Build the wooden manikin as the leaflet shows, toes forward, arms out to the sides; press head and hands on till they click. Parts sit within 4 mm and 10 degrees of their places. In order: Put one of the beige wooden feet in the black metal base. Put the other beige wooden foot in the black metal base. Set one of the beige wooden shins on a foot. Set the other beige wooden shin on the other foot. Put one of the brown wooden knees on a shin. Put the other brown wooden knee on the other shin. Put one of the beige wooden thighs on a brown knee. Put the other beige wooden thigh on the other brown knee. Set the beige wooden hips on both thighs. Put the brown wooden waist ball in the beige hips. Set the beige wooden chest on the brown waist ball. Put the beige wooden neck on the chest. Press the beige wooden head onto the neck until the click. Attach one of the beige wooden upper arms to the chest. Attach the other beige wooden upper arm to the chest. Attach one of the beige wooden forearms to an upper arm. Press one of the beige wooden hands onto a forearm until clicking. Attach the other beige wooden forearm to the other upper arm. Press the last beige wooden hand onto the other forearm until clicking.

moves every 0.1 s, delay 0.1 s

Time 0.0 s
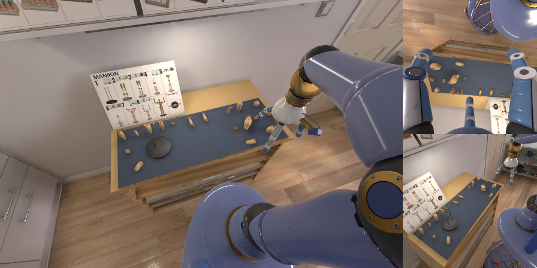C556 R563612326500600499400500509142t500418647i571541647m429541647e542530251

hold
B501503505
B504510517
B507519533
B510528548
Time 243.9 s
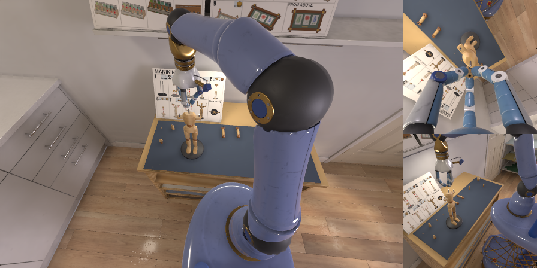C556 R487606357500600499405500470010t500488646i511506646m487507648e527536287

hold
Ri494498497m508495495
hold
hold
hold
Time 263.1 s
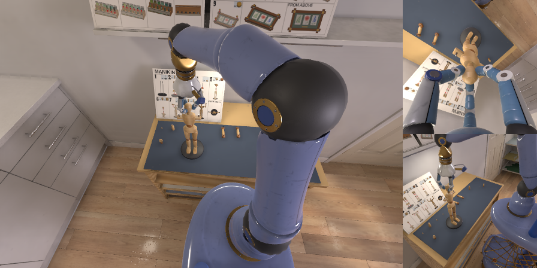C556 R488612357498600506400498496026t500480646i516512646m480511647e527535283

hold
Rt500513494i484490492m516491492
Rt500503499i496497499m504498499
Rt500499500i501500500m499500500
Rt500499500i501501500m499501500
Rt500498499i502501499m499501499
Rt500498500m498501500
Rt500492500i506503500m494503500
Rt500491500i508503500m493504500
Ri508503501m496503500
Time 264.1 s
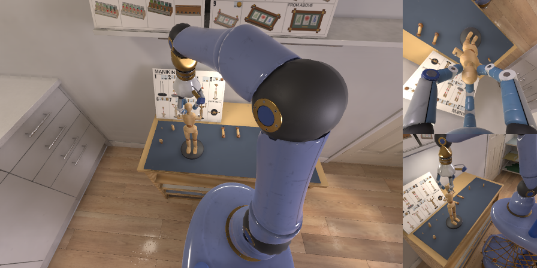C556 R488612357498600506400498496042t500471646i523515646m474515646e527534283

hold
R501499500
R501496500i501500500
R500491500
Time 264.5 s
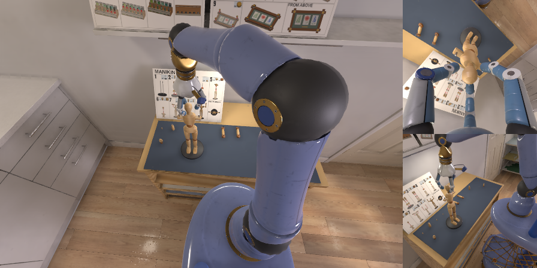C556 R488612357498600507400498496046t500469646i527516646m473516646e528534283

R501483500
R504478501500501500500
R510478503499504500500
R518483505499507500500
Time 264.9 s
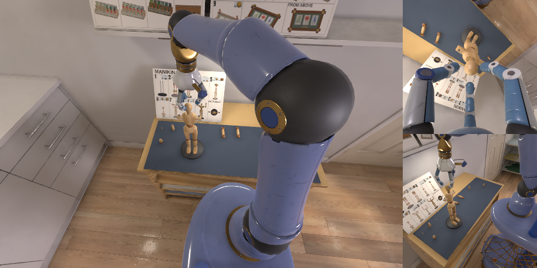C556 R490603358498600506400498499046t500469646i527516646m473516646e528534282

R527491507499510500500
R535500508498513500500
R544513511497517500500
R550525513497519500500
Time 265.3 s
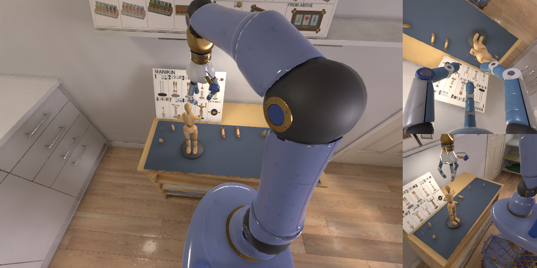C556 R504603361499600504402498518046t500469646i527516646m473516646e531534282

R551531514498519500500e504503509
R547534514498518499500
R539539516498515499500
R532544519499512499500
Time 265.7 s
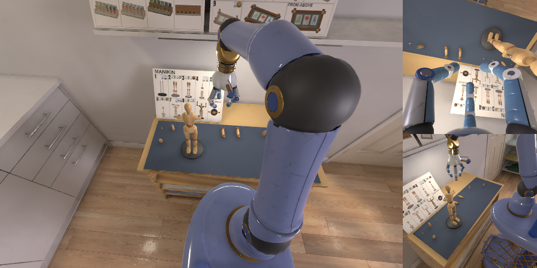C556 R524618367499600500410499543046t500469646i527516646m473516646e533536289

R523549520500509499500
R515553521500506499500
R508557523
R503559524
